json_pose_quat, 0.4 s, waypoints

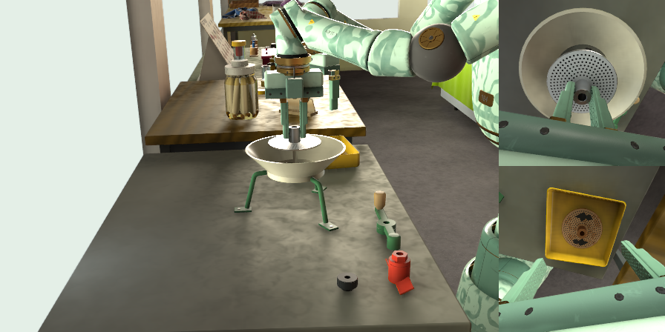R 422 -325 154, 0 0 -100, 42 -91 0, 110. L 530 -19 166, 1 0 -100, -100 9 -1, 22. Base. Camera 697 1125 494, -6 -94 -32, -100 8 -5
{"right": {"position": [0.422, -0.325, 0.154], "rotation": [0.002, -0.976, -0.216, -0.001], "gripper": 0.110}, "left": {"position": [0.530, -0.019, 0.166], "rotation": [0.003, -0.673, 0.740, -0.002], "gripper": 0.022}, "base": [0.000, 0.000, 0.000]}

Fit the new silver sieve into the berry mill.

{"left": {"position": [0.530, -0.019, 0.133], "gripper": 0.000}}
